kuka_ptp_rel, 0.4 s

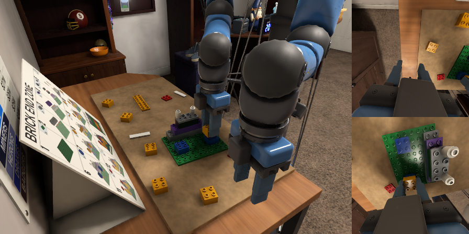R joints -49 32 60 0 -92 57, 435 192 67, 0 0 -100, -13 -99 0, 30. L joints 25 23 83 0 -106 -35, 524 421 109, 0 0 -100, -17 -99 0, 43. Torso joints 740. Base. Camera 776 605 446, -41 -74 -54, -86 51 -4

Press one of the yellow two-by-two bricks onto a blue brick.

R: PTP_REL {A1 -0.30, A2 -0.51, A3 0.44, A4 -0.01, A5 0.07, A6 0.30}
R: GRIP(0.0)
